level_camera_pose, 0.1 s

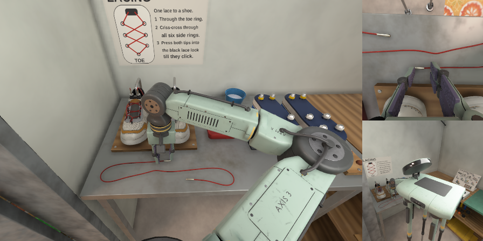R -61 483 354, 0 100 0, -100 0 -6, 36. Base. Head -17 41. Camera 517, 0 66 75, 100 0 0
R485621339500600500400500494036 B500500500 E500500

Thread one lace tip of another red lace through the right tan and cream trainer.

R484621339500600500410500457036
